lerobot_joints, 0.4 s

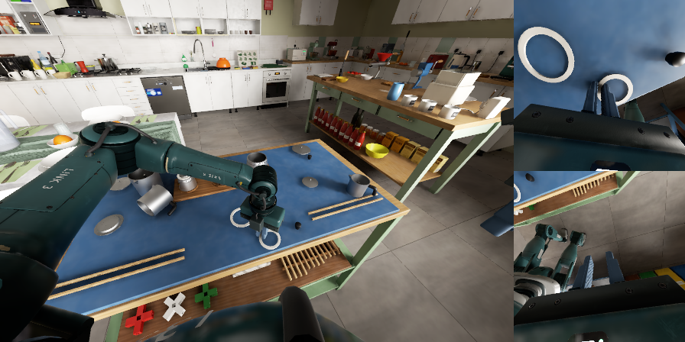R joints 0 135 9 121 -46 74 3, 331 -317 1093, -1 1 -100, 44 -90 -1, 25. L joints 90 24 -108 105 -95 73 67, 400 56 844, 0 0 -100, -27 -96 0, 8. Torso joints 373. Base. Head 11 39. Camera 114 16 1313, 77 15 -62, 19 -98 0
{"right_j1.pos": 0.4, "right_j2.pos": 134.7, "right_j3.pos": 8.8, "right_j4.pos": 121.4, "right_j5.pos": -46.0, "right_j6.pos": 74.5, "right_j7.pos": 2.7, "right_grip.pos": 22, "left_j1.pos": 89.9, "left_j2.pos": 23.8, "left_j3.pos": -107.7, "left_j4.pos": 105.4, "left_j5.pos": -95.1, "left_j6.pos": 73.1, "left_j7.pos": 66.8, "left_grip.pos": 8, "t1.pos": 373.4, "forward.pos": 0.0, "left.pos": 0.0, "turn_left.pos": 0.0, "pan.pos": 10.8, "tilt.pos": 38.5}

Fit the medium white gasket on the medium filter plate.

{"right_j1.pos": 0.4, "right_j2.pos": 134.7, "right_j3.pos": 8.8, "right_j4.pos": 121.4, "right_j5.pos": -46.0, "right_j6.pos": 74.5, "right_j7.pos": 2.7, "right_grip.pos": 22, "left_j1.pos": 91.8, "left_j2.pos": 24.3, "left_j3.pos": -106.2, "left_j4.pos": 106.5, "left_j5.pos": -93.0, "left_j6.pos": 74.9, "left_j7.pos": 66.7, "left_grip.pos": 0, "t1.pos": 373.4, "forward.pos": -0.1, "left.pos": 0.0, "turn_left.pos": 0.0, "pan.pos": 10.8, "tilt.pos": 38.5}
